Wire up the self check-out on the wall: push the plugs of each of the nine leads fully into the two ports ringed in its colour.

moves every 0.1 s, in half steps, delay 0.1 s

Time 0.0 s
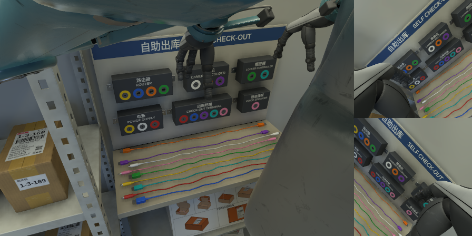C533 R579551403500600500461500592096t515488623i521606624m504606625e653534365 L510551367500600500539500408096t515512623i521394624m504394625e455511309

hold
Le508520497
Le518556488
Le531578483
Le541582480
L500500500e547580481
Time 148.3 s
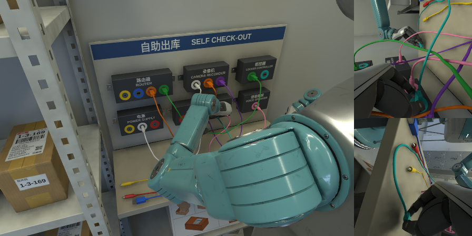C533 R600647452439569539447502415002t514534624i517559626m507544566e667601391 L537622448481566573403501474007t516468624i515436625m506457571e496602344

R514450410501504492500t503515495i502484494m500500497 Lt498507500i500496500
R519438415501514492500t503517494i502482493m500501498 Lt498505500i500499500m500500502
R519428423501524492500t503519493i502480492 L502498496
R514414436500530494500t504520492m500501499 L504484484i500501500
R506404450499530497500 L507470473
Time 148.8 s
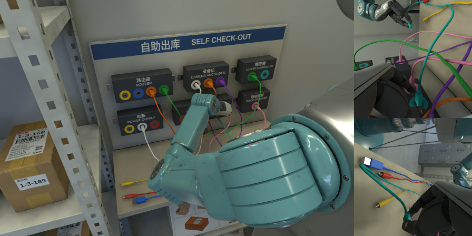C533 R605630431453573550434508425002t515534624i516559626m507545563e690593377 L537621446481565573403501474015t514475625i515433625m507457574e495602343

R497398462498530499500 L510458467497492501500t500500499
R489394474498530499500 L513454469496480500500t500499500
R484394487499530502500 L512450472492472499500t501498500e508494512
R480396500501530503500 L511448474488468497500e498476525
R474404521502532505500t501514496i503485495 L509444478485464494500t501498500e498466536
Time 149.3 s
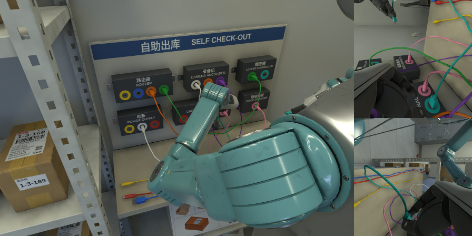C533 R603603426468573561416508446002t516535624i516559626m507545563e698579379 L539608438469569565410500457014t515474624i515434625m507457574e495601344

R469414543504532506500t500508498i502490497 L509442478484464491500e511468541
R465434563503532508500t500509497i502489496 L509440480484466491500t500499500e510460543
R465454578505530509500t500510497 L509438480484470491500t500499500e510454543
R467474577505526509500t501513496i502487495 L508432475489482491500e500452537
R473486569506518507500t501515495i502486495 L508430471494492493500m499499500e484448528
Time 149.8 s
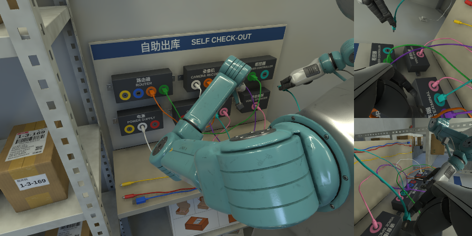C533 R595587443482569570404504471003t516534624i516559625m507545563e684584393 L541593431460579546424499435012t515472624i515434625m507457574e497590355

R480494559505510504500t501517494i502484494 L502442475497498497500e473448519
R485496546t501515495i502486495 L500460480497500497500e474456511
R491500527t501513496i502488496 L500482489e485476505
Rt500509497i501491497 L500494496
hold
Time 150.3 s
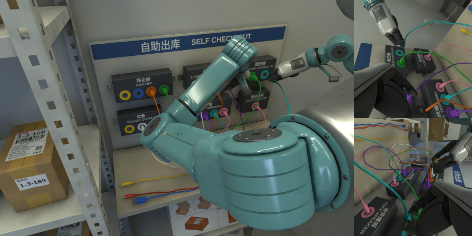C533 R591586453484567572403503476003t516534624i516560625m507545563e677585398 L541584427461581544425500434012t515472624i515434625m506456574e492582357

Lm501501500
hold
hold
R501498498 L502502501
R502498496
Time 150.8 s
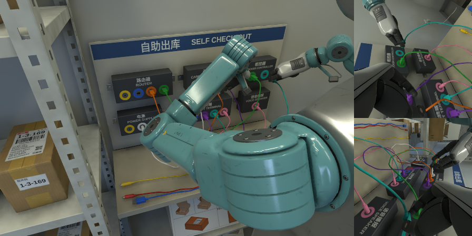C533 R592586452484567572403503476004t515534624i516560625m507545563e677585398 L541583427461581544425500434012t515472624i515434625m507457574e492582357

L500502500
hold
hold
hold
R496498520497496501500
R492496536496492500500
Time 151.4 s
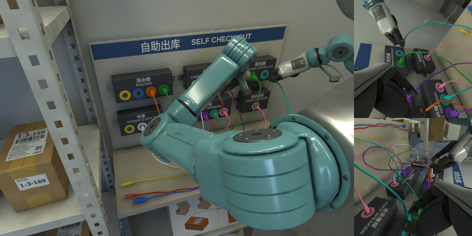C533 R591586453483567572403503475004t515534624i516560625m507545563e677585398 L541584427461581544425500434012t515472624i515434625m507457574e492582357

R491496537496492500500
R493498527
R496500516
R496500509
R498500506
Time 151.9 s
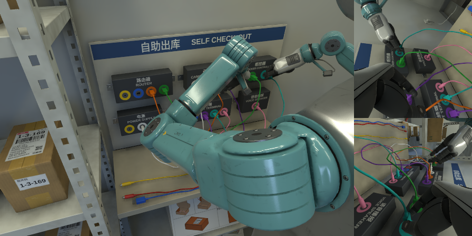C533 R590585460480569570404502471004t515534624i516560625m507545563e673584401 L541584427461581544425500434012t515472624i515434625m507457574e492582357

R500500506
hold
R500500506t501511497i502489497
Rt501513497i502487496
R500502506t501515496i503485495
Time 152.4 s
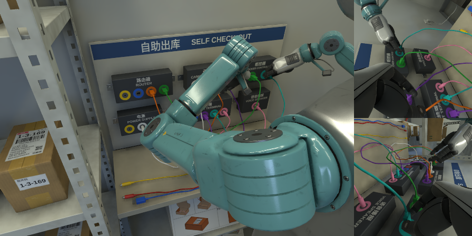C533 R589585460480569570404502471003t516534624i516560626m507545563e672584402 L541584427461581544425500434012t515472624i515434625m507457574e492582357

Rt501516495i503483494
Rt501518493i503481492
Rt501520492i503479491
hold
hold
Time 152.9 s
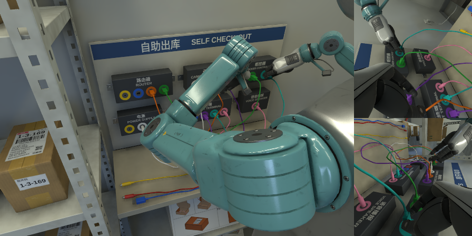C533 R589585461480569570404502471002t516534624i517559625m507545563e672584402 L541584427461581544425500434012t515472624i515434625m507457574e492582357

hold
hold
hold
R500500504t502524490i503475489
R500500506501500498500t504535482i505465480m500500501
R500500506503500493500t504537481i507463479
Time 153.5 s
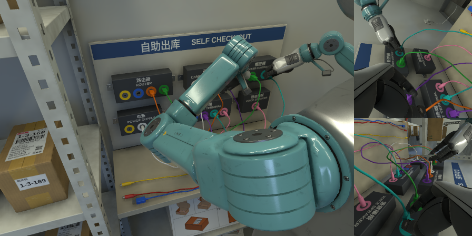C533 R590585461480569570404502471002t516535624i516559625m507545563e672584402 L541584427461581544425500434012t515472624i515434625m507457574e492582357

R501500509505500487500t504537480
R501500509506500485500i508463478
R501500509505502487500
R500502511501502498500
R503502512498502510500 L501502503
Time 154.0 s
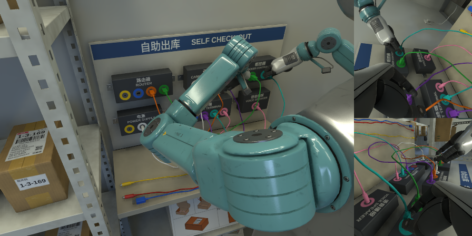C533 R589585461487568572405512471001t516536624i516559625m507545563e670583404 L541584427461581544425500434012t515472624i515434625m507457574e492582357

R505502515496502516500
R501502518496500516500
R500500520
R500504522
R496504524503502499500
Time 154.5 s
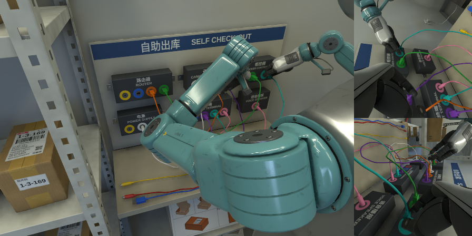C533 R589585462479569569405501470001t517536623i516559625m507545563e671584402 L542584427461581544425500434012t515472624i515434625m507457574e492582357

R497504527
R499504528
R501506524500502500500
R504504517
R504506517
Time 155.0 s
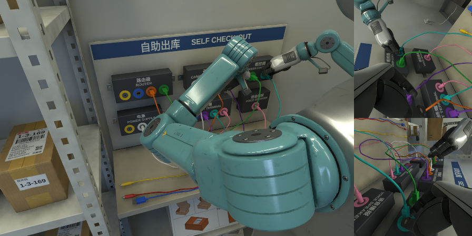C533 R588585464479569570405502470001t519537623i516560625m507545563e670584404 L541584427461581544425500434012t515472624i515434625m507457574e492582357

R504506517
hold
hold
hold
hold
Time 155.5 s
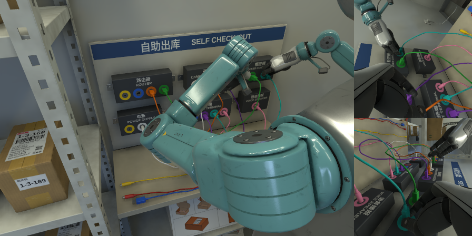C533 R588585465479569570405501470001t519537623i516560625m507545563e670584404 L541584427461581544425500434012t515472624i515434625m507457574e492582357

R503504514t502533483i508463479m500500499
R501502507t500517494i503481493
R501500503t499500500i500500501m500500501
R502500501t500499500i500501500m500500501
R501500503i500502500
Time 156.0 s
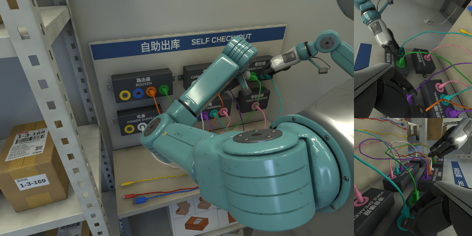C533 R588585464480569570404502471003t519535624i515562626m507545563e670584403 L541584427461581544425500434012t515472624i515434625m507457574e492582357

Rt500499499i500501499
R500500500t500497499i500503499
R500502494496500500500t498494500i499505499m500498503
R503504484492500499500t497495501m500500504
R505504474490500498500i500501500m500500505
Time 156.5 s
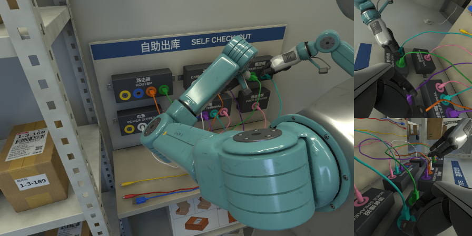C533 R589585464480570569404501471009t518530623i515566625m507544565e670584403 L541584427461581544425500434012t515472624i515434625m507457574e492582357

R506506470488500497500m500500503
R505506474487498499500
R504504480489498500500t499500500m499500502
R502502490494500500500
Rm500500502
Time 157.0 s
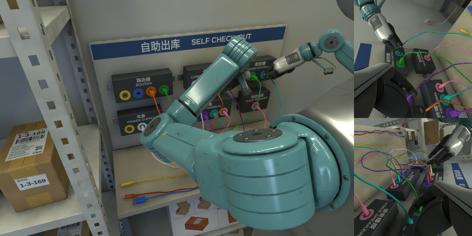C533 R590586457481576562405500470012t516528624i515566625m506544570e672583403 L541584427461581544425500434012t515472624i515434625m507457574e492582357

R498500499m500500502
Rm500500502
Rt500502500i500499500m500500503
R503498499t500504500i500496500
R503498497
R503498497t500503500i500496500
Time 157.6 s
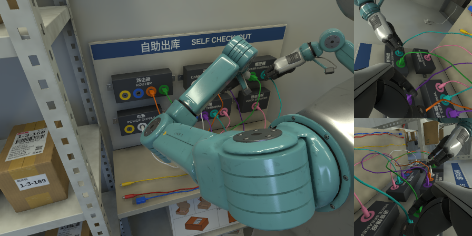C533 R590586457481577561404500471007t515531624i516564625m506544574e672583403 L541584427461581544425500434012t515472624i515434625m507457574e492582357

Rt500503500i500496500
Rt500503500i500496500
Rt499503500i500496500
Rt499503500i500496500
R501500503t500503500i501496500
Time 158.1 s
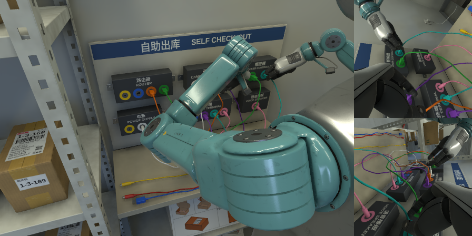C533 R590586456481577561404500471000t515535624i516558625m506544574e672583403 L541584427461581544425500434012t515472624i515434625m507457574e492582357

R500500504t500503500i500495500
R500500506t500504500i500495500
R498502510t500502500i500501500
R499502513t501507498i502492497m500500499
R497502516t501516494i503483493m500500497
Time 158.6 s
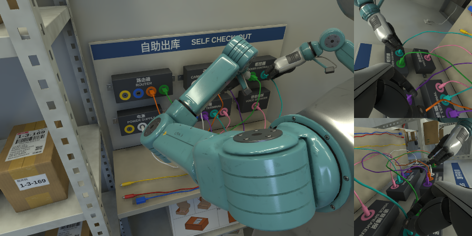C533 R590586458481577561404500470000t516538624i516556626m506544574e672583403 L542584427461581544425500434012t515472624i515434625m507457574e492582357

R497502518t501521491i504477490
R497504523m500500497
R498504525m500500497
R500504526t500520492m500500497
Rm500500497
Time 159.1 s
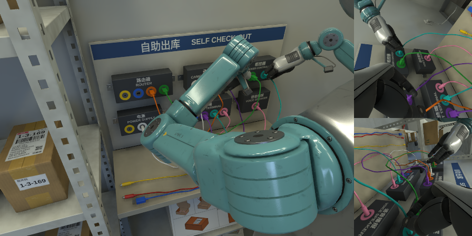C533 R590586458480577560405500469000t518539624i517554625m506544568e670583404 L542583426461581544425500434012t515472624i515434625m507457574e492582357

hold
Rm500500497
R499504523 L498502506
R499502513t499513495i502487494m500500501 L491504496
R498502504t498500499i500501499 L485504485
R499502502t498490500i499511500m500500507 L479506474
R499500502t497489500i498512500 L473506467
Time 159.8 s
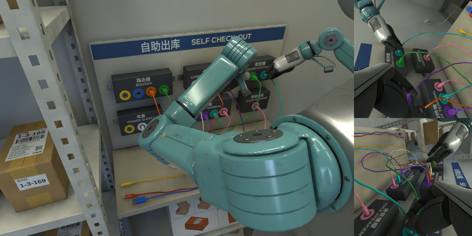C533 R590586458481577561405500470000t517537624i517555625m506544568e671583403 L540584424461581544425500434012t515472624i515434625m507457574e489583355

R499500502500500500500t497488501i498513501m500500505 L464508461502502494500
Rt499494500i499506500 L457510458504504486500
Rt500499500i500501500m500500502 L451514457505504483500
R499498497 L448518459508500482500
R506488485 L449522461507492483500
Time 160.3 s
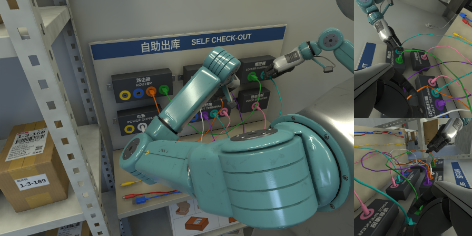C533 R590586459481577561405500470014t515527624i515567625m507544574e671583403 L529587414470583548424510436012t515472624i515434625m507457574e477590339

R512476471i500499500 L450524464506486485500
R522474459501506498500 L450524468507482488500
R528482453502514494500 L449528467509480489500
R532500455504526491500 L448530469508480490500
R530516459503534488500e525502482 L450532470508480492500
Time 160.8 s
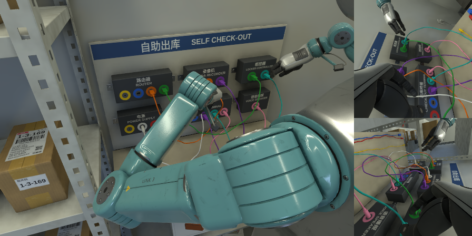C533 R595581450487576563403503477013t515527624i515566625m507544574e679580400 L516593405474583550436524427012t515472624i515434625m507457574e470597317

R527530466503536488500 L451534473506478496500
R524538469501538487500 L450536475505478498500
R521544472500538489500 L452536475503478499500
R518546473500538489500 L452538475503476499500
R518548473499536491500 L452538475501474503500
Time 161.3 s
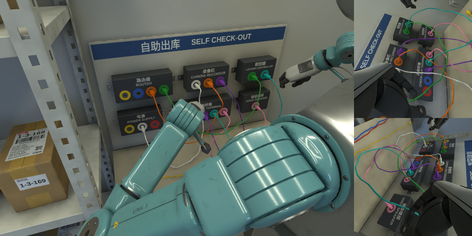C533 R603590441517575564401513511013t515527624i515566625m507544574e680583397 L503602397467581548452530418012t515472624i515434625m507457574e469599299

R517550475501536492500 L452540475500474504500
R517552475500538494500 L454540476500474506500
R515552474500538496500 L454542476497474507500
R515552474501538498500 L454542476494472508500
R515554476503538499500 L456544475492470510500
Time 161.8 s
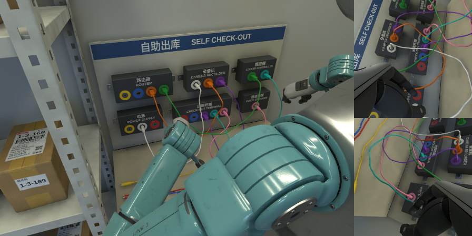C533 R608604434542573554412518543013t515527624i515566625m507544574e675592395 L489613391453580538471527408012t515472624i515434625m507457574e472602289

R515554474504536502500 L459544474490470509500
R516554472504536502500 L459544474488468508500
R516554472505536504500 L460546472487468510500
R516556472507538505500 L460546470485468511500
R514556471509538504500 L466546468483466510500
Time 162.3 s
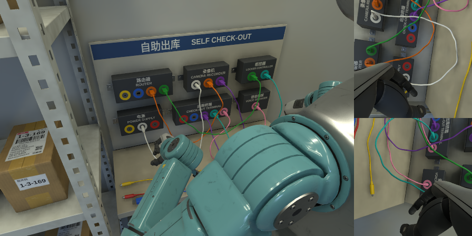C533 R613618426556573540431514571013t515527624i515566625m507544574e671602388 L478625383439578515497516401012t515472624i515434625m507457574e478608287

R514554471509536504500 L469546470483466510500
R512550472511536505500 L476544470482466507500
R510548476513536505500e475548442 L480540470482468507500
R509544478511534505500e467558423 L486534472487476505500
R509540480509532504500e466550425 L491528475494486504500
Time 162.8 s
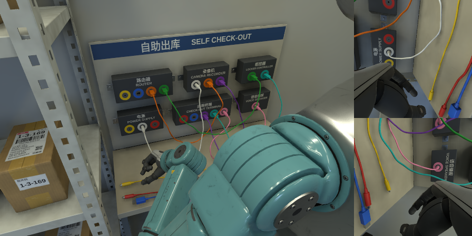C533 R617632418564572526458503591013t515527624i515566625m507544574e665614374 L470636373434573484526501403012t515472624i515434625m507457574e485613290

R508538482506520500500e481532438 L497522477497494501500
R505536483e496518448 L500516480
R505524489e502508468 L501510487
hold
hold
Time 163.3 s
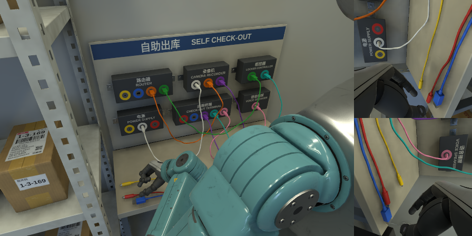C533 R618640414566572521469500595013t515527624i515566625m507544574e663618363 L470641368434572479530500405012t515472624i515434625m507457574e485613287

hold
R500522500e497506481 L500522500
R499544502e494512463 L501544498
R499552502e492512458 L501550498500502500500
R498546499e490510461 L502544501
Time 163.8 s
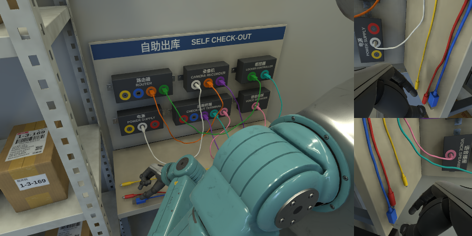C533 R618646414566572521469500595013t515527624i515566625m507544574e662620357 L470646368434572479530500404012t515472624i515434625m507457574e487614285

R500536500e494506474 L500534500
R500524500e498502488 L500524500
R500512500 L500512500
hold
Rt501501500i500499500
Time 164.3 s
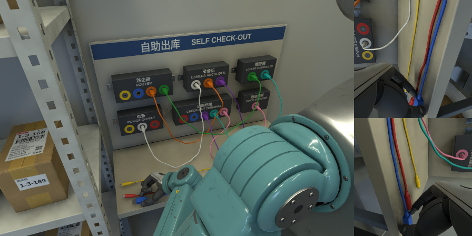C533 R618652414566572522469500595012t515527624i515566625m507544574e661621354 L470652368433572480529501404011t515472624i515434625m507457574e488614285

Rt501508498i501492498m500500498
Rt502515496i502486496m500500497 Lt500497500i500502500
Rt502517495i503484495m500500497 Lt500495500i500505500
Rt502512497m500500497
Rt501510497m500500497 Lt501495500i501506500
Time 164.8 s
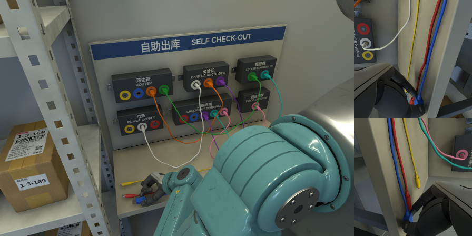C533 R618652415566572522469500595003t515534623i516560624m507544571e661621354 L470652368433572480529501404007t515468624i515436626m507457574e488614285

Rt501510497m500500497 L501504498t500496500i501507500
Rt501511496i501488496m500500497 Lt501495500i501507500
Rt501511497m500500497 Lt501497499i501506498
Lt501489497i502514496m500500498
Ri502487496m500500497 Lt502482494i504520493m500500497
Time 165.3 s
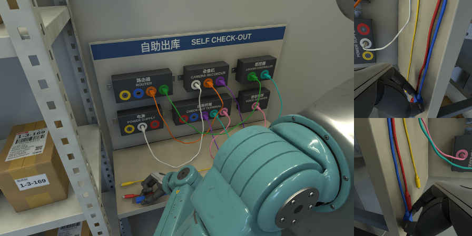C533 R618653414566572522469500595003t515534623i516560624m507544567e661621354 L470652368433572480529501404003t515466625i515439626m507457574e488614285

Lt502480493i504522492m500500497
Rt502512496m500500497 Lm500500497
R500502500 Lm500500497
Lm500500497
Rt502513496i502486496m500501499 Lm500500497
hold
Lm500500497
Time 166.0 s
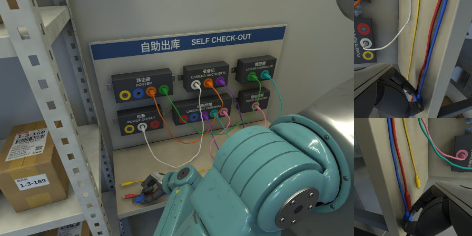C533 R618652414566572522469500595003t515534623i516560624m507544563e661621354 L470652368433572480529501404002t515464624i516439626m507457568e488614285

hold
Lm500500497
hold
R500500500t502515495i503486494 L501502498t502480493i503523491m500499498
R494490500t502516495i503485494 L506490500
R488476497500498500500t502517495i503483494 L513472505t502482494i504521493m500499499
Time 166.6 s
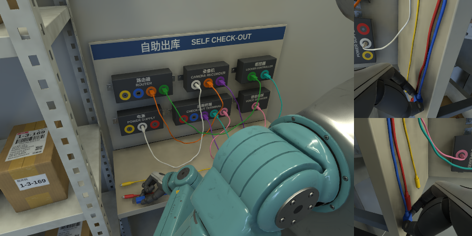C533 R618652414566572521469500595003t515534623i517559624m507545562e661621354 L470652368433572480529500404002t515465625i515440626m507456563e488614285

R484466497500488500500t501511497i501489497 L520456515t502488496i503515495
R481464499500476500500t501506498i500494498 L524446521t501489497i502513496
R478460501498470499500i501493498 L524432530496498500500
R472458504497470501500 L523422533491498501500
R464460502496470500500i501493498 L516414533489498500500i502512496e502500583
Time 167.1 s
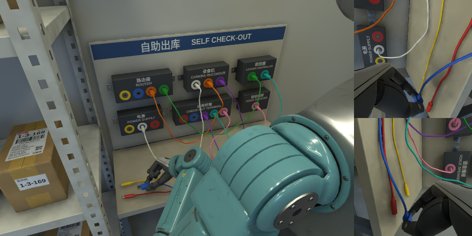C533 R612642415560572533451501587004t515534624i516560625m507545562e663620357 L476636374434571478530497404003t514466625i515440626m507455563e490617296

R456464501496470500500 L510408528489496500500e496492587
R451470499494468500500 L505408524487498501500e499488589
R448476495494468500500 L503416519487502501500e517494579
R447478493496470500500 L503434514488512502500e519498552
R445480492496470498500 L503452508488522502500t501487496i502513496e511498526
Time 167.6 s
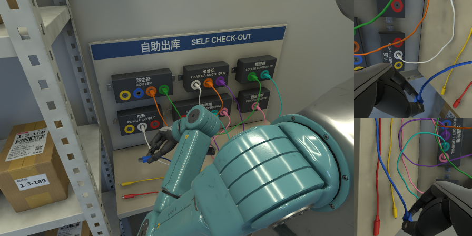C533 R599634415549574546429505570004t515534623i516560625m507545562e659620363 L478614380433568472527487405003t514466625i516440626m507455563e492615316

R443482491496470498500 L500462504490528502500t501488496i502512496e503498514
R445484492496470500500 L498462504492528503500e502498512
R445484492496468500500 L500464506492528503500e500496511
R445484492498468499500 L501464507493528501500e497494512
R444486489498470499500 L500466506495530502500e490492509
